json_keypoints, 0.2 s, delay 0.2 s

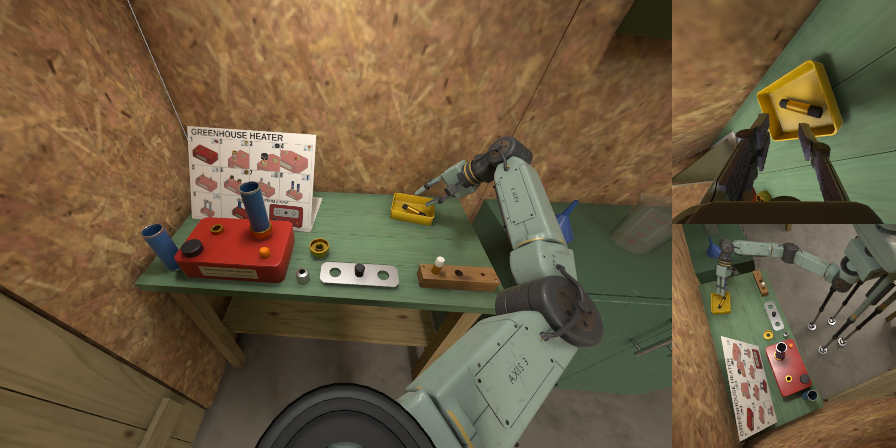R 885 -228 900, 39 48 -78, -48 -62 -62, 37. Base. Head 5 43. Camera 239 7 1354, 73 6 -68, 9 -100 0
{"arm": {"points": [837.7, -286.1, 994.2, 898.5, -210.3, 918.3, 871.3, -245.5, 882.7]}, "base": [0.0, 0.0, 0.000], "head": [0.087, 0.744]}

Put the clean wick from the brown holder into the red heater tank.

{"arm": {"points": [769.3, -272.9, 1034.7, 813.6, -208.1, 939.6, 791.0, -254.0, 914.8]}}
